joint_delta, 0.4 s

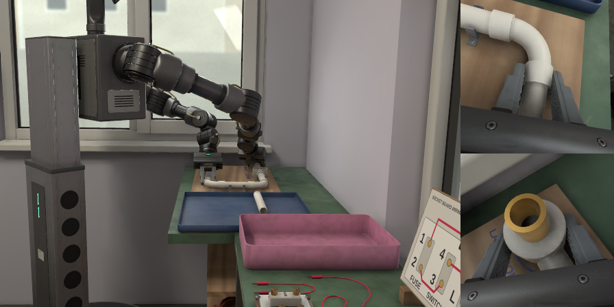R joints 69 22 -102 66 -12 -18 -88, 744 -108 30, 68 37 -63, 48 -88 0, 58. L joints 66 -13 -98 58 -52 23 -149, 369 -218 27, -49 -56 -67, -76 65 0, 29. Torso joints 747. Base. Camera -790 -1566 437, 68 72 -17, 73 -68 2

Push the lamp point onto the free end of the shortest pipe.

R496521497525496489503490 L494512504500508487507471 B500500500
